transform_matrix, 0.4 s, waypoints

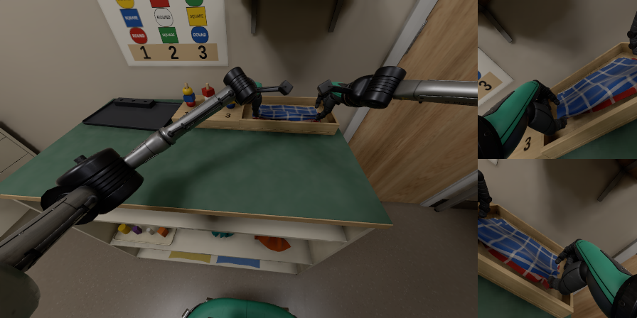R 721 -208 66, 34 11 -93, 94 2 35, 18, tips 15 24 124, 15 70 125, 6 43 71, -10 40 66, -22 39 57. L 730 1 60, 34 -12 -93, -94 5 -34, 17, tips 15 -24 124, 15 -70 125, 7 -43 72, -10 -41 65, -22 -39 60. Base. Head 6 31. Camera 204 9 356, 68 8 -73, 9 -100 -3
right matrix: -0.058 0.938 0.343 0.721 0.994 0.022 0.109 -0.208 0.095 0.347 -0.933 0.066; gripper: 0.018; thumb: 0.015 0.024 0.124; index: 0.015 0.070 0.125; middle: 0.006 0.043 0.071; ring: -0.010 0.040 0.066; little: -0.022 0.039 0.057
left matrix: -0.088 -0.938 0.336 0.730 -0.992 0.051 -0.118 0.001 0.093 -0.344 -0.934 0.060; gripper: 0.017; thumb: 0.015 -0.024 0.124; index: 0.015 -0.070 0.125; middle: 0.007 -0.043 0.072; ring: -0.010 -0.041 0.065; little: -0.022 -0.039 0.060
base: 0.000 0.000 0.000
head: 0.099 0.549

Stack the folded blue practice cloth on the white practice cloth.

right matrix: -0.058 0.938 0.343 0.717 0.994 0.021 0.110 -0.208 0.096 0.347 -0.933 0.085; gripper: 0.017; thumb: 0.015 0.025 0.124; index: 0.014 0.070 0.125; middle: 0.007 0.043 0.074; little: -0.022 0.039 0.059
left matrix: -0.088 -0.938 0.336 0.726 -0.992 0.051 -0.117 0.001 0.093 -0.344 -0.934 0.079; index: 0.015 -0.070 0.126; middle: 0.006 -0.043 0.074; ring: -0.010 -0.040 0.066; little: -0.021 -0.039 0.060
